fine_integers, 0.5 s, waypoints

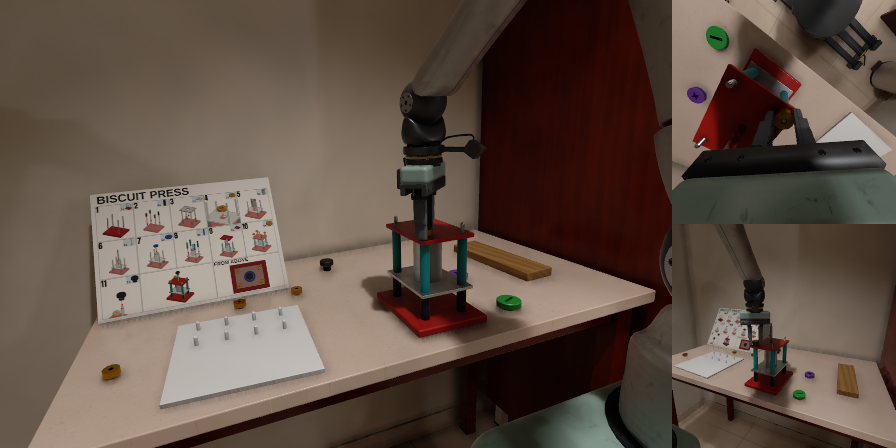R 478 16 193, 0 0 -100, -64 77 0, 26. Base. Camera -114 386 387, 92 -31 -24, -34 -94 -6
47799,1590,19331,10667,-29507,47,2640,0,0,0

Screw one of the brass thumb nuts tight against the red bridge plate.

47760,1607,19402,-6420,-30698,4,1,0,14,0
